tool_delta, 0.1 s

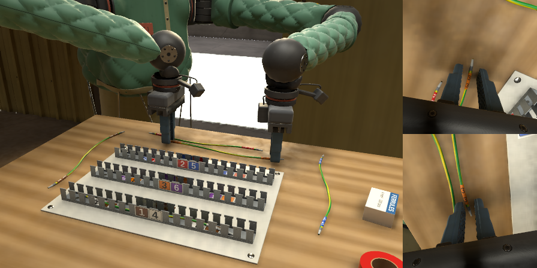R -78 361 817, 0 100 0, -33 0 -94, 15. L 167 362 730, 0 100 0, -15 0 -99, 22. Camera 1177, 0 40 92, 100 -1 0

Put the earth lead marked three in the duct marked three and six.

R500500505500500500500 L500500504500500500500
